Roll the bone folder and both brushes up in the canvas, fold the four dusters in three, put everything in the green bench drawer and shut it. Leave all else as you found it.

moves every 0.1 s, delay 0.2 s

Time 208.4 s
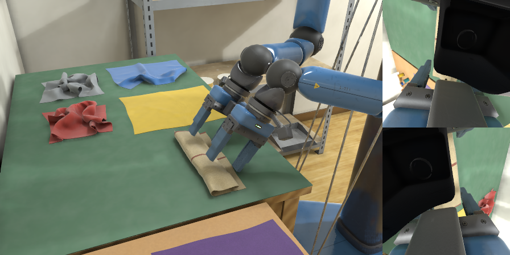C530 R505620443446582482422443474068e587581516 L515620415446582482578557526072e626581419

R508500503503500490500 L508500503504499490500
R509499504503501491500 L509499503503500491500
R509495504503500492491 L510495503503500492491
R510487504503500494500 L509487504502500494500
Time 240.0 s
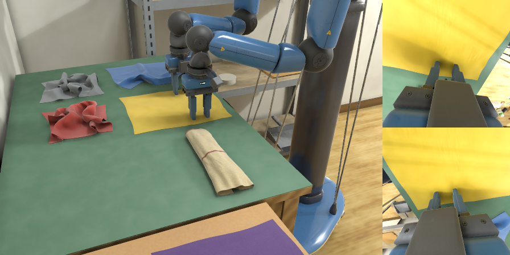C530 R491626528500600500405500470033e549580581 L505626483500600500595500530033e584580485

L500502500
R500501500
R500501500
R500501500500500500495 L500501500500500500492
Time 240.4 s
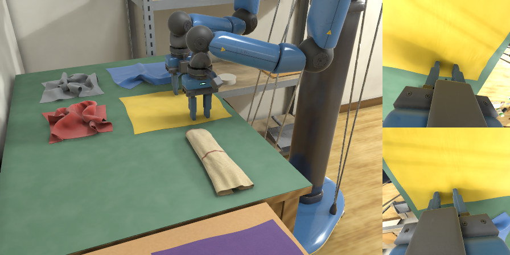C530 R491627528500600500405500470033e549580581 L505627483500600500595500530033e584580485

R500501500500500500492 L500502500
hold
R500502500
L500502500500500500504
hold
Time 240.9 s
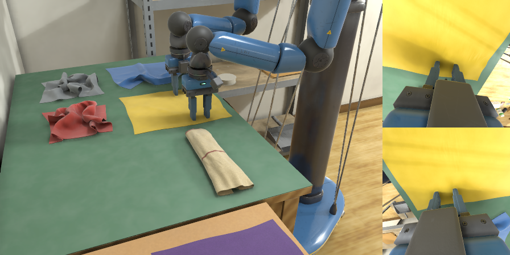C530 R491627528500600500405500470031e549580581 L505627483500600500595500530032e584580485

R500502500500500500495 L500502500500500500495
hold
hold
R500501500 L500503500
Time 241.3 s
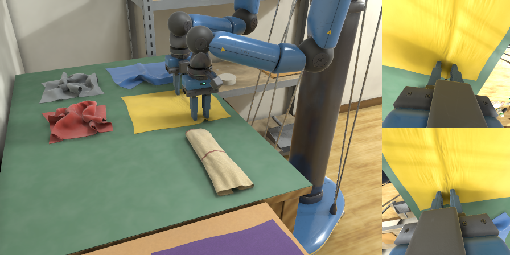C530 R491627528500600500405500470021e549580581 L505627483500600500595500530026e584580485

R500501500500500500493 L500503500501500500494
R500502500 L500502500
R500502500500500500495 L500502500500500500494
hold
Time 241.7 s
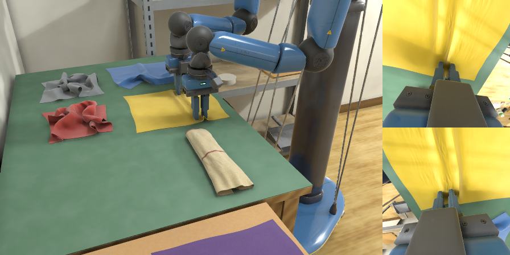C530 R491627528500600500405500470015e549580581 L505627483500600500595500530016e584580485

R499502500500500500496 L500502499500500499497
hold
R500501501
hold
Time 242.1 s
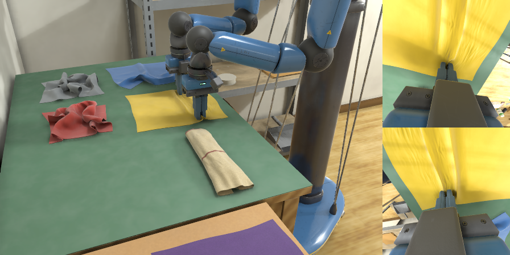C530 R491627527500600500405500470005e549580581 L505627483500600500595500530006e583580485

R500502500500500500495
hold
hold
L500503500
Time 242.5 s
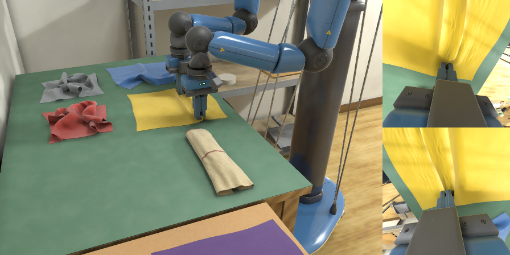C530 R491627527500600500405499470002e549580581 L505627483500600500595500530006e583580485

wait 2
L501502499
R499503501
hold
R500502501 L500503500
hold
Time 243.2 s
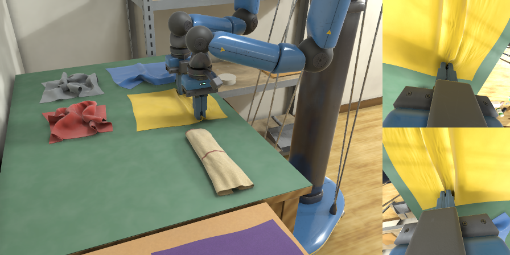C530 R491627527500600500405499470002e549580581 L505627483500600500595500530006e583580485

hold
hold
L501502499
hold
R500503501
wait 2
L500503500
hold
R499502501
hold
R500503501
hold
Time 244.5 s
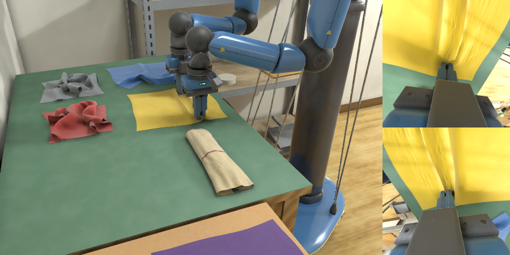C530 R491627527500600500405499470002e549580581 L505627483500600500595500530006e583580485

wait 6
R499502501
hold
R500503501
L500502499
hold
L500503500
hold
R500502501
hold
R499503501
L501502499
hold
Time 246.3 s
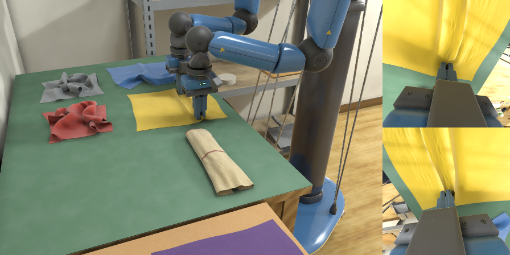C530 R491627527499600500405499470002e549580581 L505627483500600500595500530006e583580485

L500503500
hold
R500502501
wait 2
R500503501
hold
